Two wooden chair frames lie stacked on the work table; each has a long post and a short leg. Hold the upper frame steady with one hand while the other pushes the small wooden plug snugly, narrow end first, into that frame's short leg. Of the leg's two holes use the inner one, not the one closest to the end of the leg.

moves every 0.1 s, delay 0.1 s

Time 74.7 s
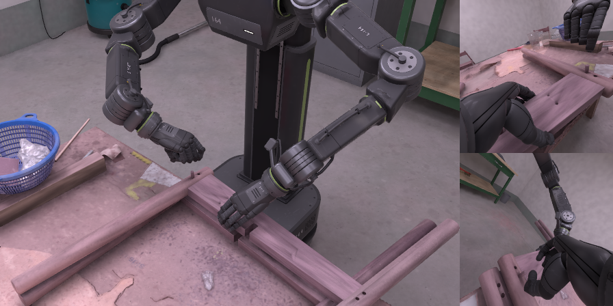C539 R477679470526597497593474473011t515523590i514557592m505536562r491534555l482533550e440632547 L505693445477591535583500556066t513498604i518418606m503421605r489423602l477422590e592626482

hold
hold
hold
Rt501500501i500502501
Rt516507503i499512506m499500510r500499503
Rt533523498i501534506m498517534r499504523l500499509
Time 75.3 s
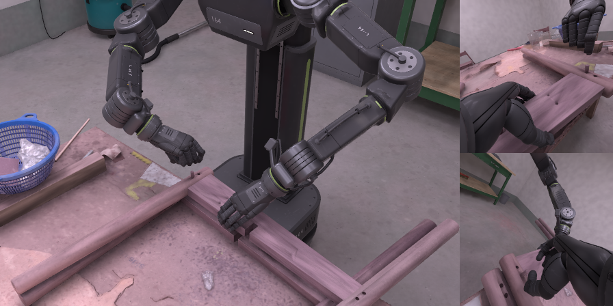C539 R477679470526597499593475472012t519524592i514561594m505536565r491533556l482533550e441632547 L505693446477591535583500556066t513498604i518418606m503421605r489423602l477421590e592626482

Rt538539487i505551495m498558541r496534544l495514531
Rt524548475i506547484m499584516r495579529l487548534
Rt502544472i507528484m500574487r495581501l484567511
Rt490528481r497548485l489551492
Rt492511492i502502499m500512489l496521489
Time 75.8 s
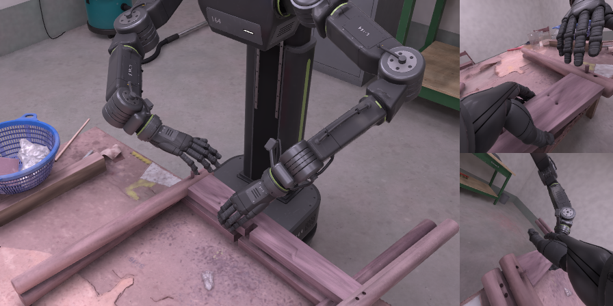C539 R477679470526597499593475472026t552584563i522619583m503627588r486616587l467596578e441632547 L505693446477591535583500556066t513498604i518418606m503421605r489423602l477421590e592626482

Rt497497503i496486513m500489508r500497502l499507494
Rt496484510i492459524m500451519r501470514l500492505
Rt487473511i494435521m501419498r504431502l507459511
Rt477465504i498441509m502428468r505427472l514437490
Rt474467495i500464499m501461458r504454459l513449469
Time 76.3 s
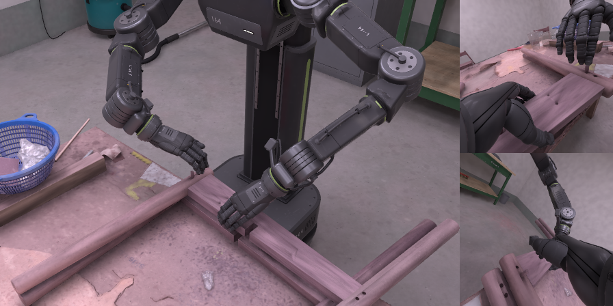C539 R477679470526597499593475472000t532554573i515552608m504541579r491539578l473542578e441632547 L505693446477591535583500556066t513498604i518418606m503421605r489423602l477421590e592626482

Rt482478496i500487498r502486470
Rt491490497i500496499m500499492l503497484
Rt497496498i500496499m500500498r500499495l501499495 Ll498500500
R500501501t498498498i500495498r500500496l500500496
R500505501i500496499l500500497
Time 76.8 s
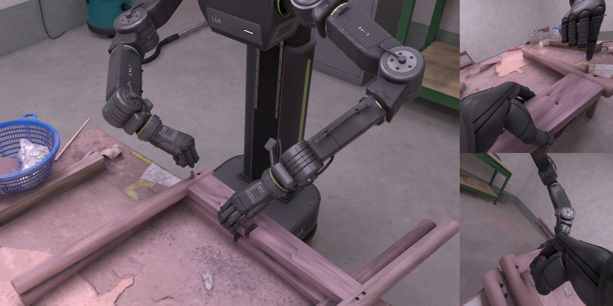C539 R477679470526597499593475472000t519538568i514542605m505537563r491534557l481533552e441632547 L505693446477591535583500556066t513498604i518418606m503421605r489423602l476422591e592626482

R500508501
R501508502
R500507502
R500507502 Ll500499500
R500507502
